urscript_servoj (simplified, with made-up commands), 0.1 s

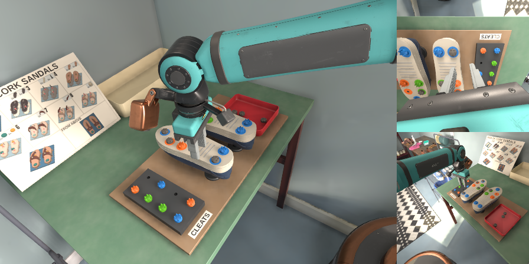R joints -31 7 96 0 77 7, 633 346 160, 0 -1 -100, -42 91 -1, 32. Camera 280 603 610, 59 -44 -67, -67 -74 -10
servoj([-0.5473, 0.1282, 1.6677, -0.0077, 1.3430, 0.1156])
rq_move(181)

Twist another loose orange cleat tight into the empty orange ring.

servoj([-0.6267, 0.1561, 1.6988, 0.0000, 1.2821, 0.1759])
